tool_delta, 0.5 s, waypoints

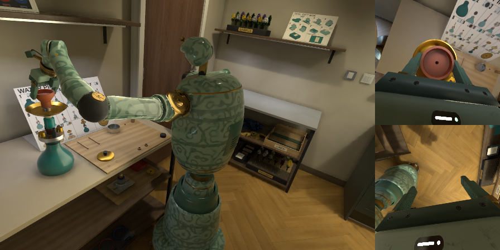R 327 542 1560, 0 100 0, 54 0 84, 110. L -541 346 835, -45 87 22, 43 -1 90, 73. Base. Camera 716, 6 44 89, 99 -13 0

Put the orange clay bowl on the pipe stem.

R500500500 L499500502500500500490 B500500500
